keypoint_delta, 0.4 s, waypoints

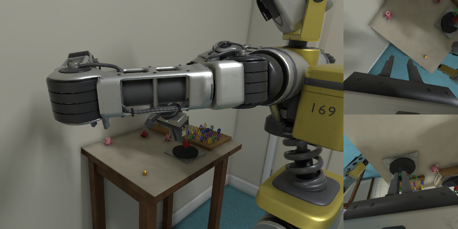R 42 369 834, 29 90 32, -74 0 67, 8. L -216 282 726, 10 94 33, 95 0 -30, 36. Base. Camera 454, 2 31 95, 100 -5 0

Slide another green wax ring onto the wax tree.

R504509509494502502501502496 L500500500 B500500500
